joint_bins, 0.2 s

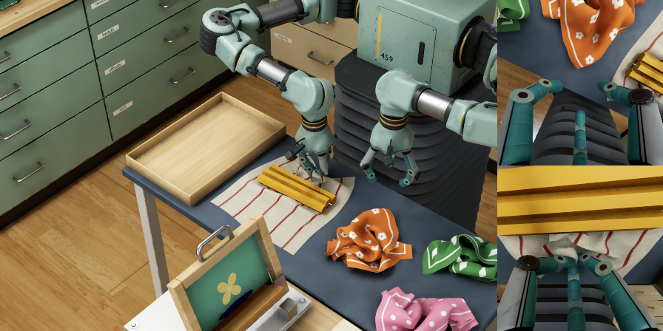R joints 94 22 -105 122 -116 90 12, 358 -55 17, -8 0 -100, -50 -87 5, 9, tips 0 -18 140, 3 -7 146, -6 -10 146. L joints 104 38 -97 135 -112 100 34, 344 140 106, -1 -1 -100, 86 -51 0, 60, tips 0 38 147, 33 -19 146, -33 -19 147. Torso joints 298. Base. Camera 1497 855 1324, -53 -53 -66, -68 73 -5

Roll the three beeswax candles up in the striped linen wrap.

130 128 129 128 130 129 127 76 128 128 128 128 128 128 128 128 128 128 128 128 128 128 128 128 109 128 128 128 128 128 128 128 128 128 128 128 128 128
